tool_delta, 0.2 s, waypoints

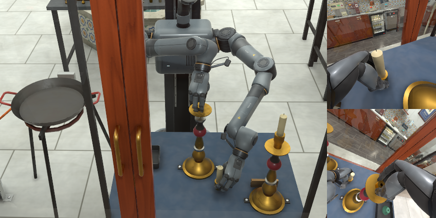R 120 968 1254, 0 100 -1, -36 0 -93, 20, tips 17 26 124, 25 62 125, 6 64 125, -14 43 56. L 195 1277 1136, -47 88 4, 9 0 100, 32, tips 17 -21 124, 25 -68 125, 6 -70 125, -13 -40 67. Base. Camera 1314, -2 61 79, 100 3 0

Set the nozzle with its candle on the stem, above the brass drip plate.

R500500517500500500485t501514497i500495498m500492497r500500500 L499500500500500500485t501495498i500504498m500507497r500500498 B500500500
